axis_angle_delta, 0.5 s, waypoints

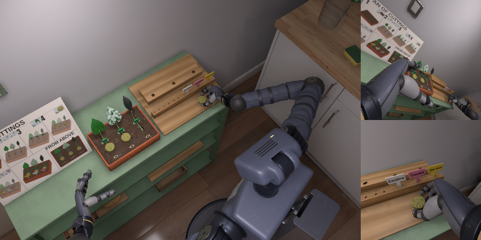R 516 -334 28, 52 42 -75, 63 -78 0, 30, tips 15 16 124, 16 78 126, 6 44 74, -10 40 66, -21 39 59. L 516 303 254, 1 -98 -19, -100 -2 6, 96, tips 15 12 123, 21 -106 124, 4 -106 125, -13 -107 122, -28 -104 102. Base. Camera 56 451 1480, 29 -38 -88, -78 -63 2

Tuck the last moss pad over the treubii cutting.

right position: 0.0 0.0 0.0; gripper: 0.8; thumb: 0.0 1.3 -0.2; index: 0.0 -1.6 -0.3; middle: 0.0 0.0 -0.3; ring: 0.0 0.0 -0.3; little: 0.0 0.0 -0.3
base: 0.0 0.0 0.0
